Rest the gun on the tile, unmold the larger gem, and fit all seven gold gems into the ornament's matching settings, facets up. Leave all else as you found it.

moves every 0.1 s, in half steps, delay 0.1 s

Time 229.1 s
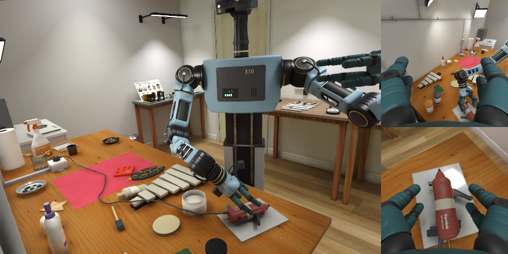C516 R540621424567573513519500402076t519454631i519546631m481546631r481454631e478584489 L576515378401507515515503599112t519566631i519434631m481434631r481566631e640553434

R497468503
hold
hold
hold
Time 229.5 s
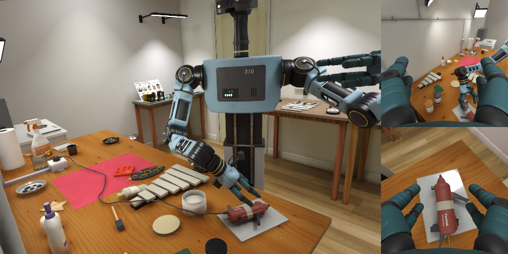C516 R540614424568572513519501402076t519454631i519546631m481546631r481454631e477583489 L576515378401507515515503599112t519566631i519434631m481434631r481566631e640553434

hold
B499498500
B495494498
B489487496
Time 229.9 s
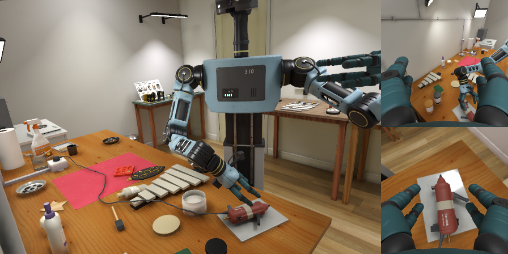C516 R539614424568572514519501402076t519454631i519546631m481546631r481454631e477583489 L576515378401507515515503599112t519566631i519434631m481434631r481566631e639553434

B484480494
B479473493
B474468491
B470462490
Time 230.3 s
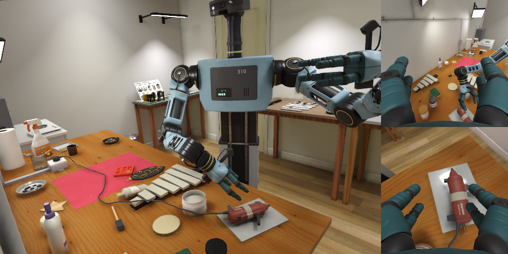C516 R531614434568572512517501401076t519454631i519546631m481546631r481454631e470583498 L566515388402507516517503599112t519566631i519434631m481434631r481566631e632554441

B466458488
B463454487
R499498504 B460451486
B458447485
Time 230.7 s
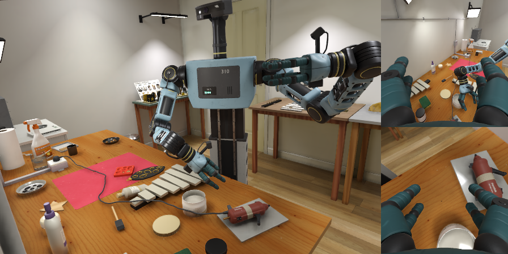C516 R514614455568572510513501401076t519454631i519546631m481546631r481454631e457583520 L548515407402507520520503598112t519566631i519434631m481434631r481566631e617554457

B456445485
B455444485
B455444484
B455445484
